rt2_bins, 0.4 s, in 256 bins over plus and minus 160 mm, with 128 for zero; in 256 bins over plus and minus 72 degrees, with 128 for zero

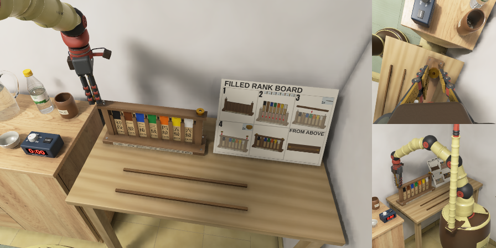R 689 126 1008, -1 0 -100, 93 36 -1, 28. Base. Camera 21 -310 1605, 69 10 -72, 15 -99 0

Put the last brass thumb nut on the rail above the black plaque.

0 132 120 126 128 128 128 222 128 128 128
